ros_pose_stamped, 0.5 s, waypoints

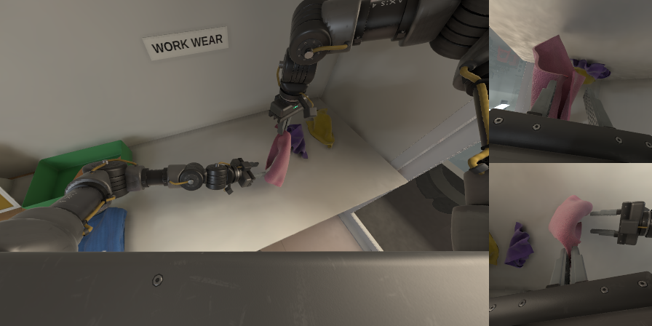R 530 -130 347, 0 0 -100, -62 79 0, 5. L 487 -63 157, 44 -77 -47, 87 50 -1, 45. Base. Head 0 56. Camera 121 0 747, 56 0 -83, 0 -100 0
right_pose: {position: {x: 0.5303, y: -0.1300, z: 0.3466}, orientation: {x: 0.326, y: -0.945, z: -0.002, w: 0.000}}
right_gripper: {position: 0.0049}
left_pose: {position: {x: 0.4874, y: -0.0631, z: 0.1574}, orientation: {x: 0.429, y: 0.742, z: -0.261, w: 0.444}}
left_gripper: {position: 0.0453}
base: {forward: 0.0000, left: 0.0000, turn_left: 0.000}
head: {pan: -0.001, tilt: 0.977}

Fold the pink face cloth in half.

right_pose: {position: {x: 0.5303, y: -0.1299, z: 0.3467}, orientation: {x: 0.324, y: -0.946, z: -0.002, w: 0.001}}
right_gripper: {position: 0.0040}
left_pose: {position: {x: 0.4904, y: -0.0685, z: 0.1539}, orientation: {x: 0.426, y: 0.744, z: -0.259, w: 0.445}}
left_gripper: {position: 0.0423}
